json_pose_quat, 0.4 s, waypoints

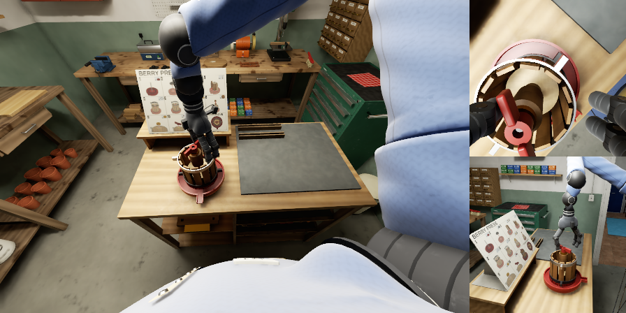R 569 31 1093, -1 1 -100, -88 -48 1, 91, tips 0 -58 177, 15 55 178, -15 55 178. Base. Head -10 50. Camera 134 -17 1544, 63 -12 -77, -18 -98 0
{"arm": {"position": [0.569, 0.031, 1.093], "rotation": [0.000, -0.860, 0.510, 0.005], "gripper": 0.091, "thumb": [0.000, -0.058, 0.177], "index": [0.015, 0.055, 0.178], "middle": [-0.015, 0.055, 0.178]}, "base": [0.000, 0.000, 0.000], "head": [-0.182, 0.870]}

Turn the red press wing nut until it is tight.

{"arm": {"position": [0.510, 0.014, 1.093], "rotation": [0.002, -0.884, 0.468, 0.002], "gripper": 0.090, "thumb": [0.000, -0.057, 0.176]}, "base": [0.000, 0.000, 0.001]}
